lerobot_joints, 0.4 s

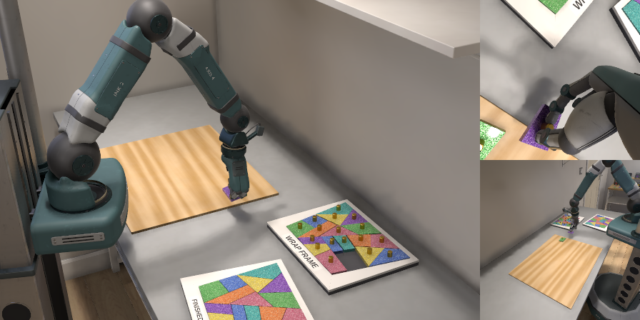R joints -27 33 117 36 103, 421 220 70, -23 54 -81, 14 -80 -58, 4, tips 20 23 125, 23 43 118, 5 40 64. Torso joints 628. Base. Camera 302 -1335 985, 8 88 -46, 99 -11 -4
{"j1.pos": -27.3, "j2.pos": 33.0, "j3.pos": 117.4, "j4.pos": 35.7, "j5.pos": 103.0, "grip.pos": 4, "thumb_x.pos": 20.4, "thumb_y.pos": 22.7, "thumb_z.pos": 125.1, "index_x.pos": 22.7, "index_y.pos": 43.5, "index_z.pos": 117.5, "middle_x.pos": 5.2, "middle_y.pos": 40.0, "middle_z.pos": 64.2, "t1.pos": 628.0, "forward.pos": 0.0, "left.pos": 0.0, "turn_left.pos": 0.0}

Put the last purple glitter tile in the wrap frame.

{"j1.pos": -12.0, "j2.pos": 36.2, "j3.pos": 111.7, "j4.pos": 31.0, "j5.pos": 70.2, "grip.pos": 0, "thumb_x.pos": 21.5, "thumb_y.pos": 29.2, "thumb_z.pos": 124.0, "index_x.pos": 20.5, "index_y.pos": 39.3, "index_z.pos": 115.0, "middle_x.pos": 5.2, "middle_y.pos": 40.0, "middle_z.pos": 64.2, "t1.pos": 628.0, "forward.pos": 0.0, "left.pos": 0.0, "turn_left.pos": 0.0}
